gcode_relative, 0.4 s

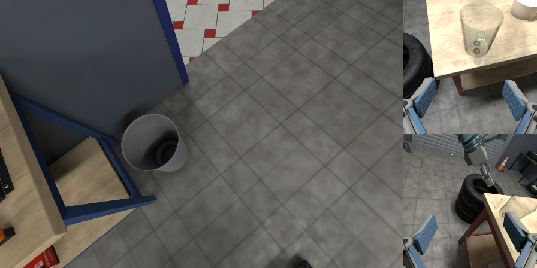R 466 -76 621, 24 91 -35, 91 -9 40, 96. L 610 174 555, 78 -11 -62, -15 -99 0, 96. Base. Camera -873 11 842, -31 6 -95, 50 86 -10

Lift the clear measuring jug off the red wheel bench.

T2 G91 G1 X11.0 Y-5.1 Z-0.7 A0.0 B0.1 C-0.5 S81.6
